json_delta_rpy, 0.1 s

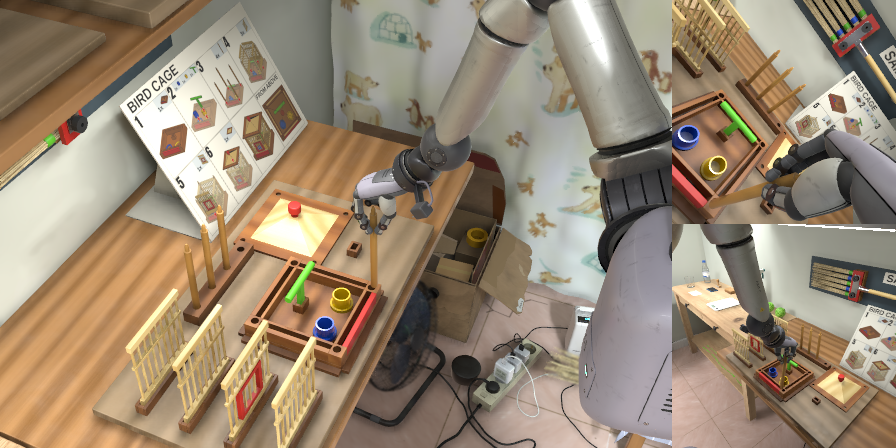R 412 -324 188, 0 0 -100, 98 -20 0, 3, tips 13 31 104, 19 44 104, 5 48 106, -8 31 52. Base. Camera 278 583 1019, 15 -73 -67, -98 -21 0

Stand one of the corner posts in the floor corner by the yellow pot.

{"arm": {"position": {"x": -1.2, "y": 0.6, "z": 0.0}, "rotation": {"roll": -0.4, "pitch": -0.6, "yaw": 0.0}, "grip": 0.00}}
